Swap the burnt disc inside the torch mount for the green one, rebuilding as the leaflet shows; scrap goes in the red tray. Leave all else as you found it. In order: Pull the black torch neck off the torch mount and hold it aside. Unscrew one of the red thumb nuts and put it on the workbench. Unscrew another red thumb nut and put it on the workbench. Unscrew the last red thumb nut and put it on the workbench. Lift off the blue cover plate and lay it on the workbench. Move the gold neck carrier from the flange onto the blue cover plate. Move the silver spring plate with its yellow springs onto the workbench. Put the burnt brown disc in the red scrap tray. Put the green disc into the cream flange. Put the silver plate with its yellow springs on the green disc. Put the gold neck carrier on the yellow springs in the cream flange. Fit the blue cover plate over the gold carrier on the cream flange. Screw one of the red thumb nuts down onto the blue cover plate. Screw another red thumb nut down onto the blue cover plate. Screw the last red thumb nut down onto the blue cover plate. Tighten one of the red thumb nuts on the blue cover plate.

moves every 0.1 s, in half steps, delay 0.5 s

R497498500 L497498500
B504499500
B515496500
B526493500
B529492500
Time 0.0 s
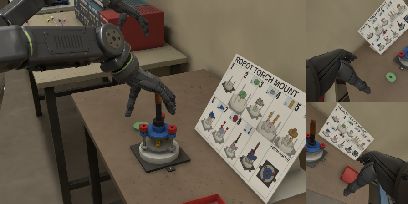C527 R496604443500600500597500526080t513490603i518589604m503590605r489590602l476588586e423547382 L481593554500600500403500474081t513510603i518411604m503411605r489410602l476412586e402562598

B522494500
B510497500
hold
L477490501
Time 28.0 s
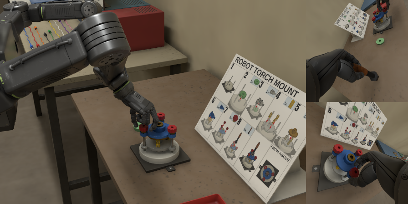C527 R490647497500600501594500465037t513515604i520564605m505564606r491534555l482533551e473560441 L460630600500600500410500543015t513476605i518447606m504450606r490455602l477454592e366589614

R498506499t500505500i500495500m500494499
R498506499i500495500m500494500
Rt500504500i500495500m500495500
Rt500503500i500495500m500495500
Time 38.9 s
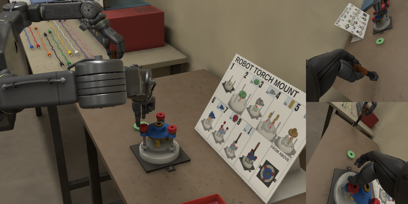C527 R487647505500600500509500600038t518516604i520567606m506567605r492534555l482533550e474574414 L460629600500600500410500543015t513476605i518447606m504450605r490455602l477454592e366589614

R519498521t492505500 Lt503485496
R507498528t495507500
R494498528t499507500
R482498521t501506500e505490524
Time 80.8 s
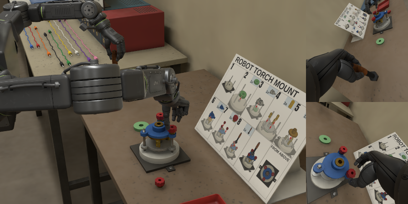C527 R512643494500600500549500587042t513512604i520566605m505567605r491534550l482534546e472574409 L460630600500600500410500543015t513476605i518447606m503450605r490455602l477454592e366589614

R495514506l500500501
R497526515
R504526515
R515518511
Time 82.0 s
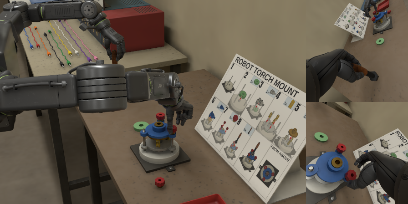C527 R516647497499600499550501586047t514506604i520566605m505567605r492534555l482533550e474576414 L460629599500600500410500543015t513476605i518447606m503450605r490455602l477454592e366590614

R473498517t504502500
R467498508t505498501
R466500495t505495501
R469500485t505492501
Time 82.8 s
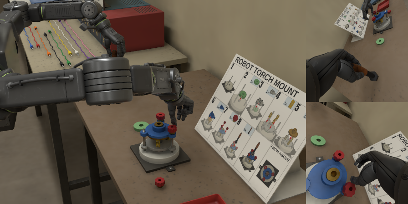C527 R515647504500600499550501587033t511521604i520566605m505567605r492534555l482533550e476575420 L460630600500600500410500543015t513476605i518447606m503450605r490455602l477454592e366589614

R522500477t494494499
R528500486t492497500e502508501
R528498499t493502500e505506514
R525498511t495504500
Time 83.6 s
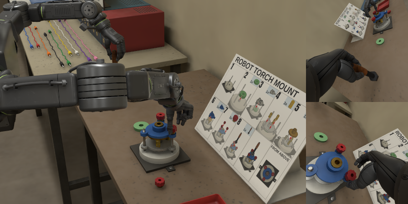C527 R516647497500600500550501586049t513505604i520566605m505567605r492534555l482533550e474576414 L460630599500600500410500543015t513476605i518447606m503450605r490455602l477454592e366589614

R473498520t506506500
R465498511t509504500
R464498498t511500501
R466500485t511495501
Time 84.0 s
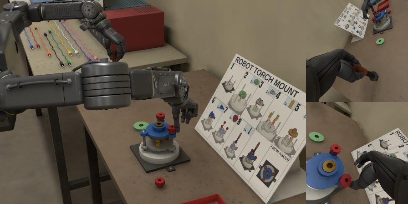C527 R519647500499600499550501587046t507507604i520566605m505567605r492534555l482533550e475576418 L460630600500600500410500543015t513476605i518447606m503450605r490455602l477454592e366589614

R476502472t507492502e493490480
R488500466t503492501e492492477
R502500467t499494501e494498478
R514500471t497495500
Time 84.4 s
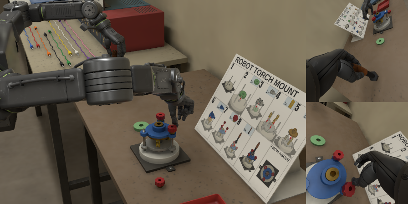C527 R516647504500600500550501587035t506519603i520566605m505567605r492534555l482533550e476575420 L460630600500600500410500543015t513476605i518447606m503450605r490455602l477454592e366589614

R523500479t495497500
R529498487t492498500
R530500497t491502500
R527498510t491506500
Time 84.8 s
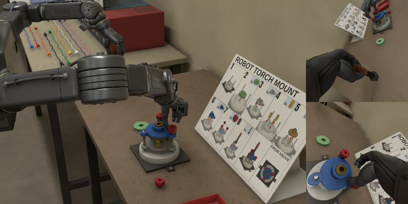C527 R512647500500600500550500587041t519513605i520566605m505567605r492534555l482533550e474573417 L460629600500600500410500543015t513476605i518447606m503450605r490455602l477454592e366589614

R519498521t494508499
R507498528t498508499
R494498528t501506500
R482498524t502504500
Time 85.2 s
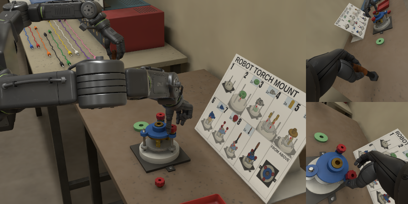C527 R516647497500600500550501586049t517504605i520566605m505567605r492534555l482533550e474574415 L460629600500600500410500543015t513476605i518447606m503450605r490455602l477454592e366589614

R473498517t505503501
R467500508t508500501e497480508
R465500497t510496501e495482496
R466500485t510493501e494486488
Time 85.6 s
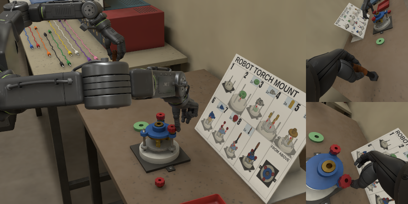C527 R519647501499600499550501587042t507512604i520566605m505567605r492534555l482533550e475576418 L460630600500600500410500543015t513476605i518447606m503450605r490455602l477454592e366589614

R475502474t508489501e495500476
R488502466t504488501e494508468
R503500465t500491501e495516469
R513500469t497494500e498520476
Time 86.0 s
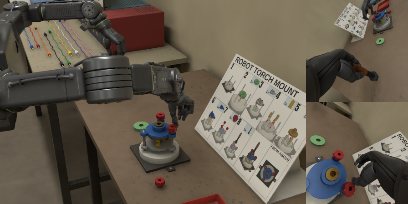C527 R516647504500600500550500587033t507521603i520566605m505567605r492534555l482533550e476575421 L460630600500600500410500543015t513476605i518447606m503450605r490455602l477454592e366589614

R521500478t495497500
R527500487t494500500
R527500500t494503500
R526498509t495505500
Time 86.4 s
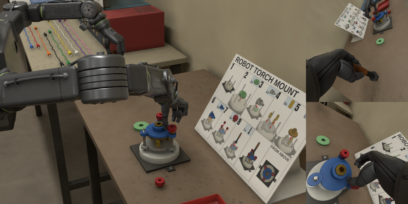C527 R512647500500600500550500587042t519512604i520566605m505567605r492534555l482533550e474573417 L460629600500600500410500543015t513476605i518447606m503450605r490455602l477454592e366589614

R517498520t497507500
R508496526t499508500
R503490527t501508500
R501480526t504508500
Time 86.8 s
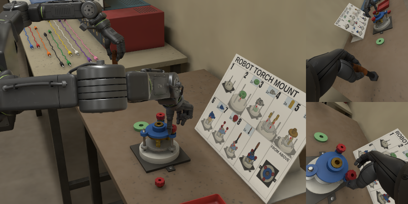C527 R516647497500600500550501586049t515505605i520566605m505567605r492534555l482533550e474576414 L460629600500600500410500543015t513476605i518447606m503450605r490455602l477454592e366589614

R497476520t504505500
R491474508t503500500
R477482481t501498500
R464490454t500497500e485480457
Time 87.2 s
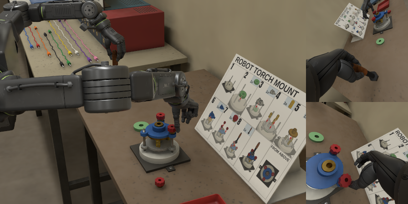C527 R519647500499600500550501587044t508509604i520566605m505567605r492534555l482533550e475578417 L460630599500600500410500543015t513476605i518447606m503450605r490455602l477454592e366589614

R460496443t500498500
R463500448
R475500467
hold
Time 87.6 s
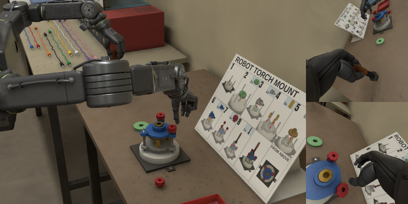C527 R519643504500600499550501587039t513515604i520566605m505567605r492534555l482533550e476576420 L460630600500600500410500543015t513476605i518447606m503450605r490455602l477454592e366589614

hold
hold
hold
R496512505
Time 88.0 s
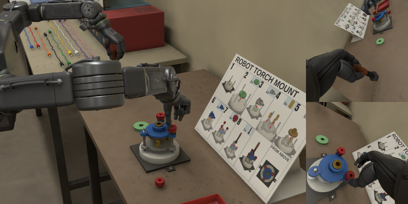C527 R513643495500600500550500586041t512512604i520566605m505567605r492534555l482533550e473573412 L460629599500600500410500543015t513476605i518447606m503450605r490455602l477454592e366589614

R498526513
R504528515
R515518511501500498500
R523506502
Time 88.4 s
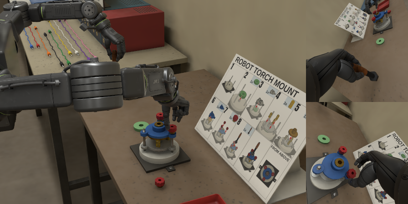C527 R512643495500600500550500586041t512512604i520566605m505567605r492534555l482533550e472573410 L460630600500600500410500543015t513476605i518447606m503450605r490455602l477454592e366589614

R528500499
R530500503t498505500
R527502510t497508500
R520500520t498510500
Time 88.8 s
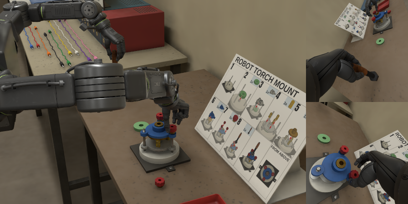C527 R512647497500600499550501587042t513511604i520566605m505567605r492534555l482533550e473575412 L460630600500600500410500543015t513476605i518447606m503450605r490455602l477454592e366589614

R508498526t500511500
R494498528e506494529
R483496527t504506500
R473498517t503501500
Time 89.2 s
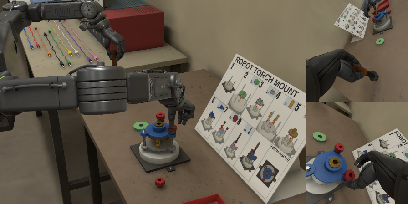C527 R517647497500600500550500587048t513505604i520566605m505567605r492534555l482533550e474577414 L460629599500600500410500543015t513476605i518447606m503450605r490455602l477454592e366589614

R467498508t504498500 Lt501485496m501502499
R468500494t504495500
R470500483t504492501
R477500473t503489501
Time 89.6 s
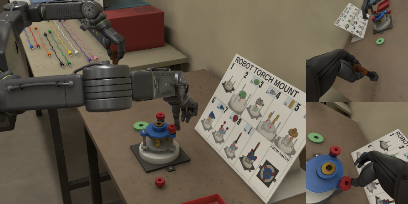C527 R519647502500600500550500587038t510516604i520566605m505567605r492534555l482533550e476578418 L460630600500600500410500543015t513476605i518447606m503450605r490455602l477454592e366589614

R488502466t500487501
R502502464t498487500
R514502468t495490500
R525500476t494494500
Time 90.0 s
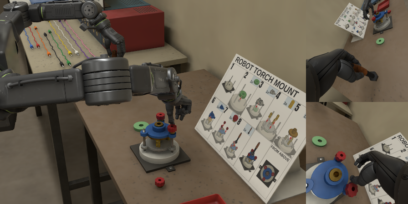C527 R514647504500600500550500587032t513522603i520566605m505567605r492534555l482533550e475575419 L460630600500600500410500543015t512476605i518448606m504450605r490455602l477454592e366590614

R529498487t493498500e502506501
R528498499t495502500e505506511
R523498509t497504500e507506520
R516498519t500506500
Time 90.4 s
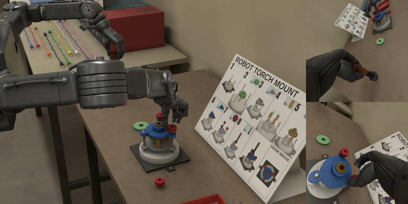C527 R512647499500600500550500587044t518510604i520566605m505567605r492534555l482533550e474575415 L460629600500600500410500543015t512476605i518448606m504450605r490455602l477454592e366590614

R507498525t502506500
R495498526t503506500 Lt503485495
R484498525t505506500
R471498519t507506500
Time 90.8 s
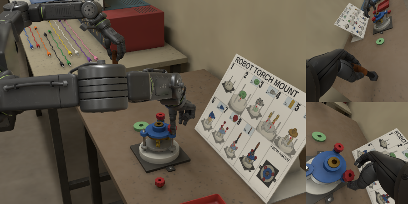C527 R518647497500600500550500587048t511506604i520566605m505567605r492534555l482533550e474576414 L460630600500600500410500543015t512476605i518448606m504450605r490455602l477454592e366589614

R463498513t510504501
R462492507t511500501
R466484502t510494502
R476478495t504494501e494478495
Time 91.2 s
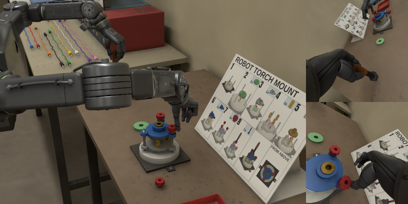C527 R519647501500600500550500587044t507509604i520566605m505567605r492534555l482533550e476577418 L460630599500600500410500543015t513476605i518447606m504450605r490455602l477454592e366589614

R485476489t497496500
R494484471
R497490453t496499500
R500496446
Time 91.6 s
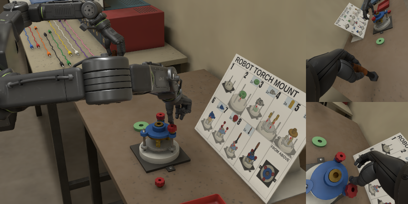C527 R514646505500600500550500587036t515517604i520566605m505567605r492534555l482533550e476575420 L460630600500600500410500543015t513476604i518447606m504450605r490455602l477454592e365589614

R500498450
R499500467
hold
hold
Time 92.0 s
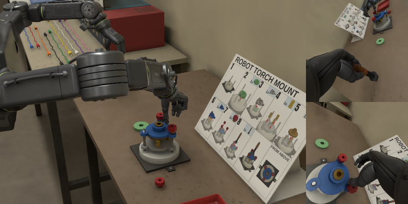C527 R512643502500600500550500587041t514512605i520566605m505567605r492534555l482533550e474571418 L460630600500600500410500543015t513476604i518447606m504450605r490455602l477454592e366589614

hold
hold
R498500496500528500500t500502500i500498500m500498500e502502504
R498500496499556502500t500505499
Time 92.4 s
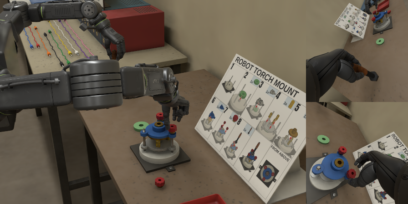C527 R512643494500600500550499587041t513512605i520566605m505567605r492534555l482533550e472572410 L460629599500600500410500543015t513476604i518447606m504450605r490455602l477454592e366589614

R497502498500586500500t501515497i499493499m500493499r500500498l500500499
R498502499501602498500t500504500i500498500m500498500r500499500l501500500
R500504500501614498500t499496500i500501500m500500501r500500501
R500506500501620498500t499492501r500500501l500500501e520498581
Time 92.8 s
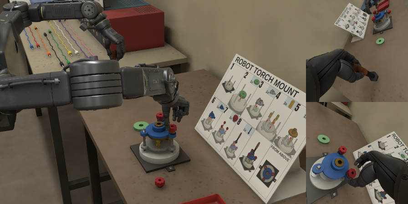C527 R512643494500600500551500586041t513512605i520566605m505567605r492534555l482533550e472572410 L460630600500600500410500543015t513476604i518447606m504450605r490455602l477454592e366589614

R500510500500618497500e518492597
R498512499498614496500e509474616
R497514498498602499500e498462618
R497512498498588499500e490460612
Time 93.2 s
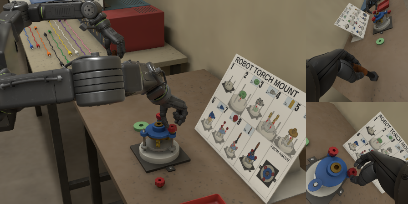C527 R512643494499600500587501549028t513521604i520562605m505562605r492534555l482533550e473572413 L460629600500600500410500543015t513476604i518447606m504450605r490455602l477454592e366589614

R498506496498556499500e490474577
R500500497498528499500
hold
hold
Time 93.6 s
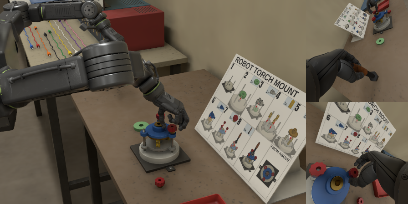C527 R512646494499600501598501480037t512515604i520564605m505564606r492534556l482533550e476570428 L460630600500600500410500543015t513476604i518447606m504450605r490455602l477454592e366589614

R497500498
Rt501503500i500498500m500496499
Rt501505500i500495500m500494499
hold
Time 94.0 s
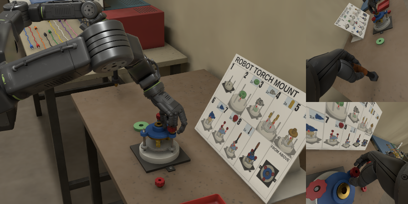C527 R512647494500600500587500450036t512515604i520564605m505564606r492534556l482533550e474565442 L460630600500600500410500543015t513476604i518447606m504450605r490455602l477454592e366589614

Rt500504500i500495500m500495500
Rt500503500i500496500m500496500
Rt500501500i500496500m500496500
Rt500498500i500495500m500501500
Rt500501500i500499500m500499500
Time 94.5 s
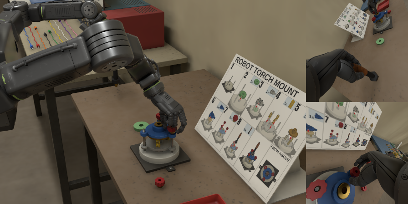C527 R512647494500600500587500450031t513517604i520562605m505560605r492534556l482533550e474565442 L460630600500600500410500543015t513476604i518447606m504450605r490455602l477454592e366589614

Rt500508499i499498500m500496499r500500499l500500499
Rt501514497i499495498m500493498r500500497l501500498
R500498497500494500500t501511497m500495498
R500500497500466500500t501511497i499494498m500494498l501500498
R500498497500432500500r500500498l501500498
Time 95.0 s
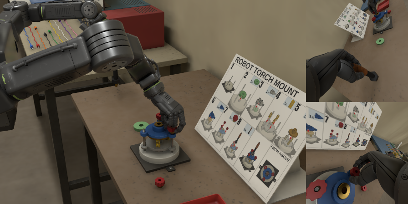C527 R512647494500600500587500450024t513519604i520556606m505556605r492534555l482533550e474565442 L460630600500600500410500543015t513476604i518447606m504450605r490455602l477454592e366589614

R497498498500408500500r500500498e502508422
R497498498500400500500t500512497r500500498l500500498e505532399
R497500498502400501500t500514496i500494498m500494497r500500498l500500498e503544395
R498498496502400501500t500516496i499493498m500493497r500500498e498548402
R498498496502400501500m500492497r500500498l500500498
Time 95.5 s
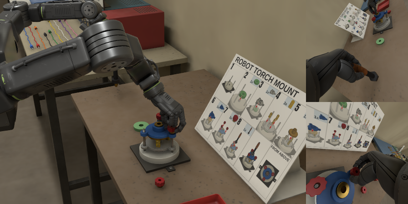C527 R512647494500600500589500455021t513521604i520555605m505555605r492534553l483533548e474565441 L460630600500600500410500543015t513476604i518447606m504450605r490455602l477454592e366589614

R498498496503398500500r500501498l500501498
R498500496502398501500i499492498e491522451
R498500496503398500500
R500498497503400500500
